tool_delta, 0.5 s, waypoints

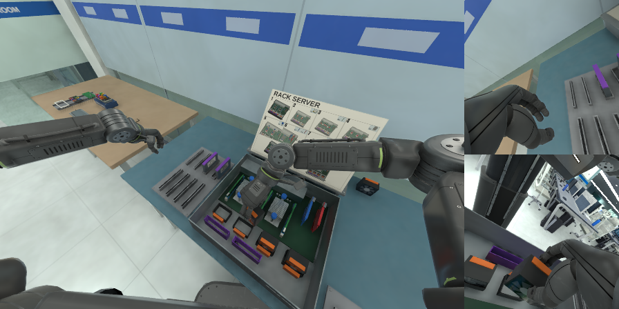R 67 475 215, 1 100 0, -79 0 -62, 32, tips 12 18 104, 20 61 105, 7 62 105, -8 27 56, -17 33 46. L -289 420 435, 0 100 0, -8 0 -100, 18, tips 13 -24 104, 20 -54 105, 6 -55 105, -8 -34 56, -18 -33 50. Base. Camera 635, 0 72 69, 100 0 0

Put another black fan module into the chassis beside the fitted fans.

R488523574500499467485t505539481i497478493m498479492r500500500l500500500 L500500500500500500501t500499500i500499501r500500500l500500500 B500500500
